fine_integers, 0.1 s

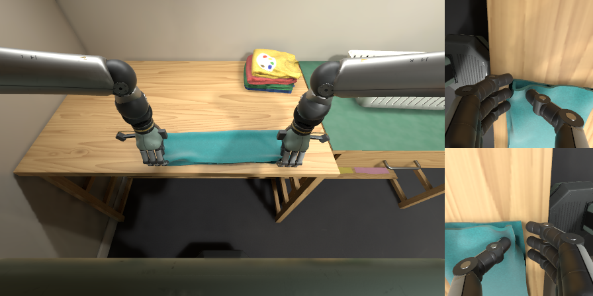R 482 -217 27, -5 6 -100, -100 0 5, 22, tips 0 -21 145, 23 19 147, 0 19 146, -23 19 147. L 484 216 30, -5 -5 -100, 100 0 -5, 20, tips 0 19 145, 23 -18 147, 0 -19 147, -23 -19 147. Base. Head 0 55. Camera 128 0 595, 57 0 -82, 0 -100 0
48181,-21740,2703,-22159,22140,1169,2207,0,-2091,14515,2303,1881,14660,0,1886,14623,-2303,1917,14651,48363,21638,3032,-22233,-22156,1057,1970,0,1881,14468,2303,-1765,14665,0,-1859,14652,-2303,-1858,14690,0,0,0,10,9603

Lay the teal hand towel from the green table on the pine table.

48112,-21709,2692,-22157,22147,1167,2242,0,-2113,14518,2303,1941,14655,0,1898,14618,-2303,1929,14646,48195,21721,3074,-22208,-22151,1115,2068,0,2000,14543,2303,-1886,14686,0,-1830,14651,-2303,-1882,14713,5,-5,3,10,9584
